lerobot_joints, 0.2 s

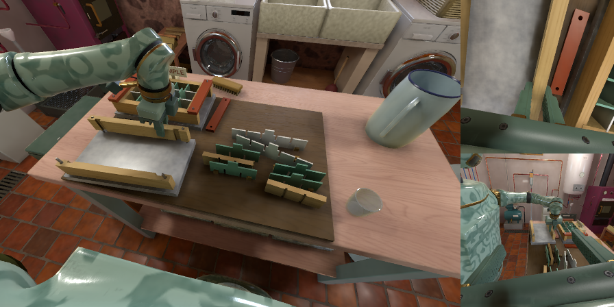R joints 34 36 27 129 -88 111 -70, 326 -225 341, 4 99 -13, 97 -1 25, 110. L joints 91 52 -85 110 -144 124 108, 466 283 82, 0 19 -98, 100 7 1, 17. Torso joints 295. Base. Camera 153 16 461, 58 13 -81, 22 -97 0
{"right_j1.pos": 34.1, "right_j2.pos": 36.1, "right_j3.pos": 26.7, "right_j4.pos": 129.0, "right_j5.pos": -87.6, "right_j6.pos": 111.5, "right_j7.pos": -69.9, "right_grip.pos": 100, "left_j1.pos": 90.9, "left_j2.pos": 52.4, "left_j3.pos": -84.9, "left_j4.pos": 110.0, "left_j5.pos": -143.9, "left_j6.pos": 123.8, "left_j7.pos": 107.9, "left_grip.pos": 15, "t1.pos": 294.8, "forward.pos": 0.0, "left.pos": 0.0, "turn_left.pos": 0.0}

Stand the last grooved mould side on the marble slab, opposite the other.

{"right_j1.pos": 34.5, "right_j2.pos": 36.2, "right_j3.pos": 26.3, "right_j4.pos": 128.8, "right_j5.pos": -87.8, "right_j6.pos": 111.3, "right_j7.pos": -69.7, "right_grip.pos": 100, "left_j1.pos": 88.9, "left_j2.pos": 51.6, "left_j3.pos": -86.1, "left_j4.pos": 109.1, "left_j5.pos": -145.5, "left_j6.pos": 122.3, "left_j7.pos": 109.0, "left_grip.pos": 0, "t1.pos": 294.2, "forward.pos": 0.0, "left.pos": -0.1, "turn_left.pos": 0.0}
